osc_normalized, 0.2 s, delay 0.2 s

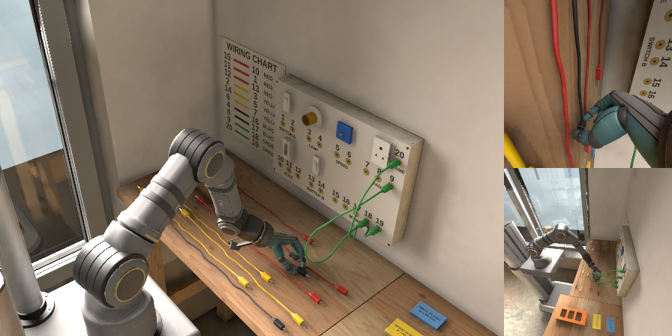R 529 -2 10, 4 -72 -69, 100 5 0, 10, tips 12 23 104, 13 56 105, 5 36 63. Base. Camera -184 -690 993, 52 64 -57, 77 -63 0

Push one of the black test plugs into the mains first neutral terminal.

[0.000, 0.000, 0.000, 0.000, 0.000, 0.000, 1.00, 0.012, 0.068, -0.025, 0.012, -0.076, -0.025, 0.001, -0.003, -0.015, 0.000, 0.000, 0.000]
